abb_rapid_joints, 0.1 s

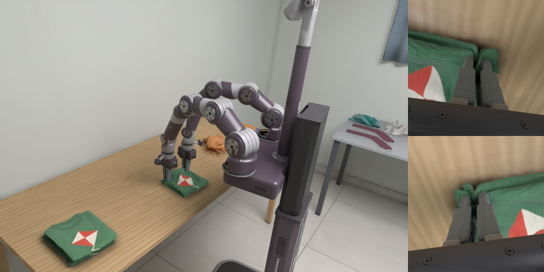R joints -14 54 23 83 0 18 -65, 467 -90 43, 1 0 -100, -98 20 -1, 11. L joints -18 56 28 67 0 28 -83, 494 49 41, 1 0 -100, 98 -19 1, 10. Torso joints 775. Base. Camera -306 1218 920, 42 -81 -41, -87 -49 7
T_ROB_R: MoveAbsJ [-13.8,54.3,23.2,83.4,-0.4,18.2,-64.5], vmax, fine, tool0;
T_ROB_R: g_MoveTo 10.6;
T_ROB_L: MoveAbsJ [-18.0,56.3,28.1,67.3,-0.3,27.9,-82.7], vmax, fine, tool0;
T_ROB_L: g_MoveTo 9.9;
Set_torso [775.4];
Set_base [0.0,0.0,0.0];

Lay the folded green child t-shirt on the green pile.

T_ROB_R: MoveAbsJ [-14.0,51.2,22.5,86.4,-0.6,19.1,-64.3], vmax, fine, tool0;
T_ROB_R: g_MoveTo 5.4;
T_ROB_L: MoveAbsJ [-18.0,52.0,29.8,69.1,-0.4,28.9,-82.6], vmax, fine, tool0;
T_ROB_L: g_MoveTo 5.1;
Set_torso [778.0];
Set_base [0.1,0.0,0.0];
